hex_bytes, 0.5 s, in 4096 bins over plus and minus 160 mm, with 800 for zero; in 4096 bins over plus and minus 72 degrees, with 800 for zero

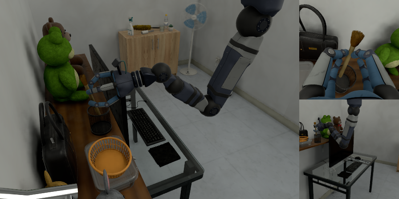R -203 366 608, -96 19 -19, -8 48 88, 38, tips 0 -12 144, 10 7 142, 4 43 152, -37 -4 150. Base. Camera 1697, 0 55 84, 100 0 0

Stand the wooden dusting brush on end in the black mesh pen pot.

76D80D81880B7F07F5A068008008008008008008019A87E66597FE7FC800800800
